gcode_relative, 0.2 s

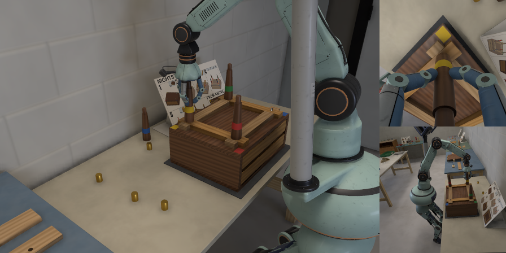R 430 188 269, 0 -1 -100, 56 -83 1, 23, tips 0 -17 145, 17 10 146, -17 11 145. Base. Camera -499 819 752, 73 -50 -47, -57 -82 -1

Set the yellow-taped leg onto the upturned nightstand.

G91 G1 X1.0 Y0.0 Z-0.1 A0.0 B0.0 C-25.6 S27.1
